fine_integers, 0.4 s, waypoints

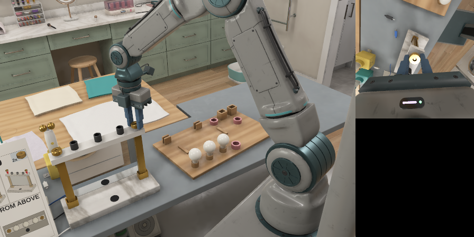R 550 73 242, 0 1 -100, -97 -23 0, 27. Camera -158 560 759, 62 -59 -51, -71 -70 -5
54965,7306,24173,-24560,19512,94,2685

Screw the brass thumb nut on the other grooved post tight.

54888,7124,23942,-12650,28727,26,2205
